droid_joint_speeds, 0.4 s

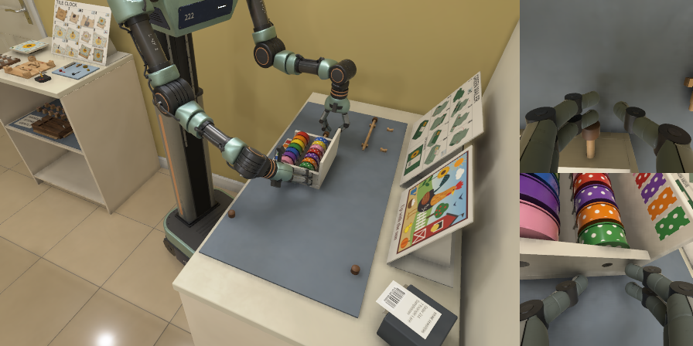R joints 19 -1 60 52 -66 -36, 571 -54 42, 27 73 -62, 86 10 50, 41, tips 0 -30 146, 12 29 147, -12 29 147. L joints 16 0 82 0 -98 -165, 508 239 58, 0 0 -100, 96 26 0, 15, tips 0 17 145, 12 -16 147, -12 -16 146. Torso joints 907. Base. Camera 1007 -758 782, -50 57 -66, 75 66 0

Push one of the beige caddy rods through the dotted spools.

[0.00, 0.00, 0.00, 0.00, 0.00, 0.00, 0.67, 0.000, 0.000, 0.000, 0.000, 0.000, 0.000, 0.000, 0.000, 0.000, 0.02, -0.04, -0.02, -0.04, 0.00, 0.01, 0.88, 0.000, 0.000, 0.000, 0.000, 0.000, 0.000, 0.000, 0.000, 0.000, 0.000, 0.000, 0.000, 0.000]
